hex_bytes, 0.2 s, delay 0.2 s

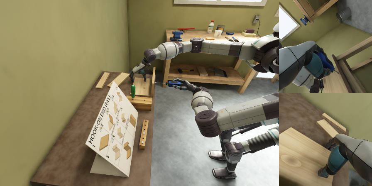R 1 699 1067, 13 99 -2, -98 13 12, 91, tips 21 2 153, 30 114 154, 5 114 154. L 324 719 1035, -99 -2 14, -14 1 -99, 35, tips 22 -30 153, 31 -85 154, 7 -85 154. Base. Camera 727, 1 62 78, 100 -1 0

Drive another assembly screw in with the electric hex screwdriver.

8008008008008008004008008008008008008008008008008017FA810800800800D55800800800800800800800800800800800800
